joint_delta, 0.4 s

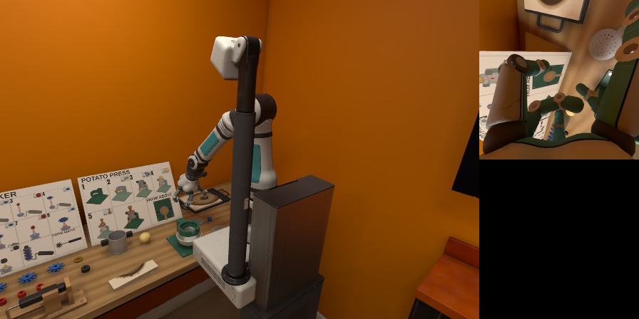R joints -9 0 137 -1 15 -131, 519 76 144, 47 7 -88, -69 65 -32, 63, tips 0 -39 147, 112 -37 129, 24 33 147, -23 31 147, 20 7 93. Torso joints 671. Base. Camera -554 590 767, 74 -59 -34, -61 -79 5

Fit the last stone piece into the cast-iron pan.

R367445553507515483501t500500500i500500500m500500500r500500500l500500500 B500500500
